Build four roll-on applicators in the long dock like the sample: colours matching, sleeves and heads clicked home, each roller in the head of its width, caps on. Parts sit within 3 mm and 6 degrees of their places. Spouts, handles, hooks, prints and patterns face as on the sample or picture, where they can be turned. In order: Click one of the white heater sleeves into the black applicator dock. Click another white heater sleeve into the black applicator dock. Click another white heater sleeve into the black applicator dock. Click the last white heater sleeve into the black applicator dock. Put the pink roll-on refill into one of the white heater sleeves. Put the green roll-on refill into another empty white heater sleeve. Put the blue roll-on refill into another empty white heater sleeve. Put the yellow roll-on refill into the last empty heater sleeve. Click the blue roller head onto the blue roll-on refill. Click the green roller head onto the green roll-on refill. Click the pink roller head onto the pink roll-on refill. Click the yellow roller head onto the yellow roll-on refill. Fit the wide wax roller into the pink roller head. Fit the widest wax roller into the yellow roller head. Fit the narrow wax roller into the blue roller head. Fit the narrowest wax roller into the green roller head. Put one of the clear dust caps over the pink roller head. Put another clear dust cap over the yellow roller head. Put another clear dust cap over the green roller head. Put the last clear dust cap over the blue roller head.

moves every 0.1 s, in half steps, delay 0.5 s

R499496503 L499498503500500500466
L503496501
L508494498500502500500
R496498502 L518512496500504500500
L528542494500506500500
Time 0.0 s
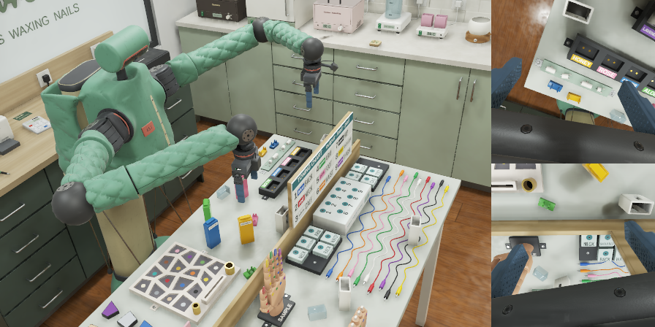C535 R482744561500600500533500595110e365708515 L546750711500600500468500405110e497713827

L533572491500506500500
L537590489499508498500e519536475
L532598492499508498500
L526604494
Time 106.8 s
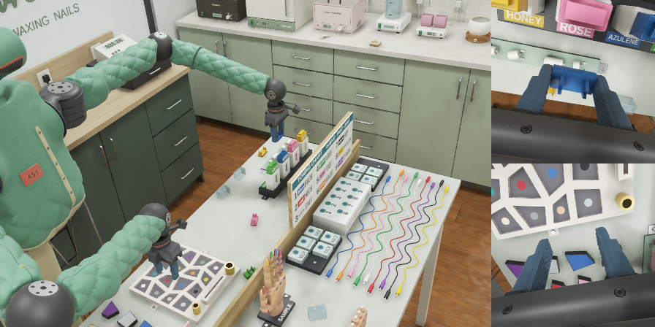C535 R419781513500600500586500449051e391680399 L509781690500600500446500416047e394688732

L498506486
hold
hold
hold
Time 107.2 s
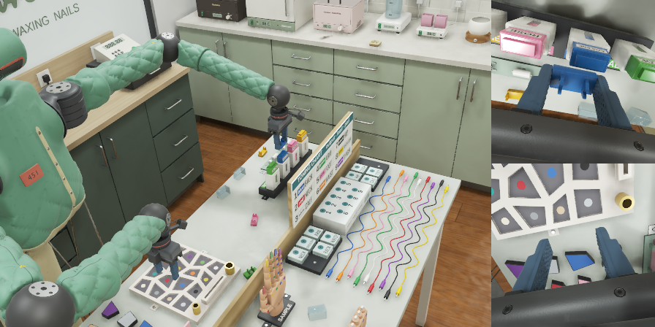C535 R419781513500600500586500449051e391680399 L511777671500600500448500415047e402687728

hold
hold
hold
hold
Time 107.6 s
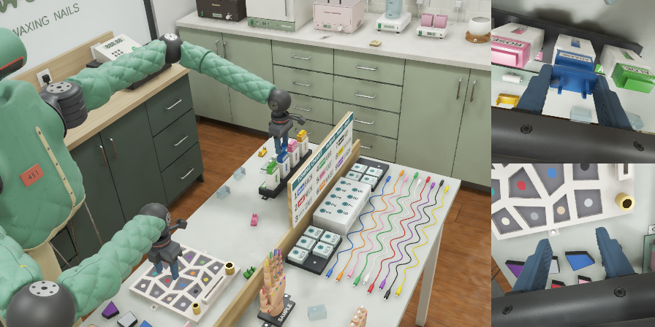C535 R419781513500600500586500449051e391680399 L512779667500600500448500415047e404688726

hold
L496496500
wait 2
L497494499
hold
L497496499
L497500499500498500500
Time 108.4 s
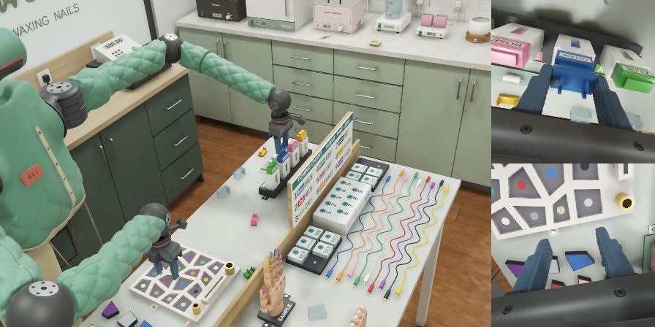C535 R419781513500600500586500449051e391680399 L512779667500600500448500415047e404688726

L497504499
L497506499
L497508499
L497508499
L495508498
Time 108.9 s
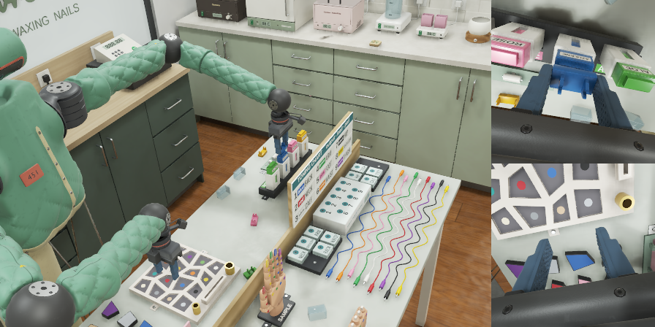C535 R419781513500600500586500449051e391680399 L512779667500600500448500415047e404688726

L495512498
L496520500
L496528500
L496534500
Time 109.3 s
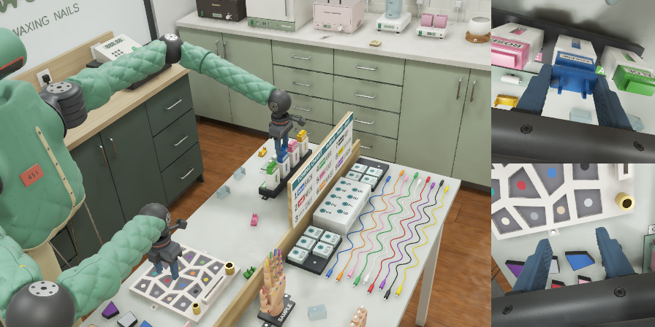C535 R419781513500600500586500449051e391680399 L512781667500600500448500414047e405688726

L496534502
L496526502
L496514502
L496502502
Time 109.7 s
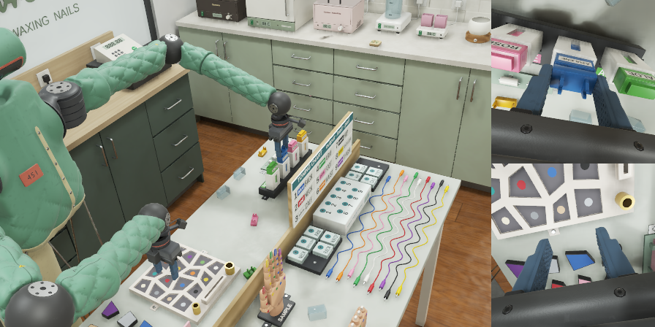C535 R418781513500600500586500449051e391680399 L512782667501600500448500414047e405689726

L496498500
hold
hold
hold
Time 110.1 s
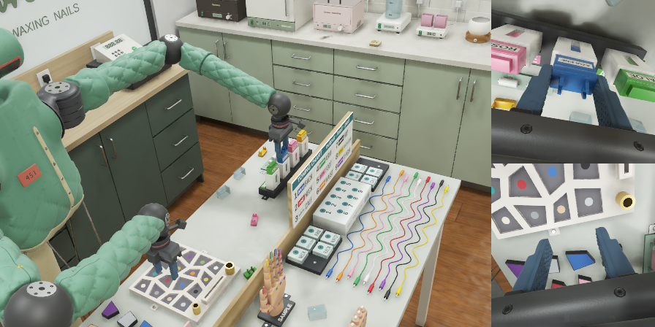C535 R418781513500600500586500449051e391681399 L512783667501600500448501414047e406689725

L496498500500500500518
L496498500
hold
hold
